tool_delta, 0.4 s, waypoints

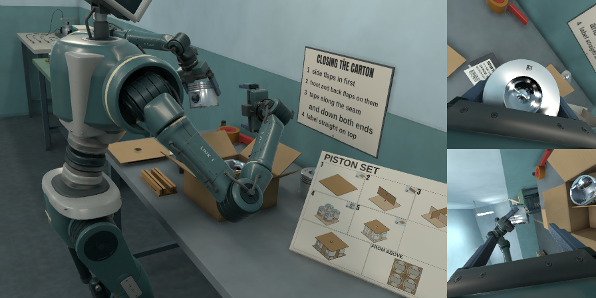R 83 377 1350, -37 18 91, 11 98 -15, 110. L -47 413 1613, 44 87 21, 82 -30 -48, 105. Base. Camera 733, 2 36 93, 100 -5 0

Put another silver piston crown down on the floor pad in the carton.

R498499505500499502500 L497541506449485505489 B500500500
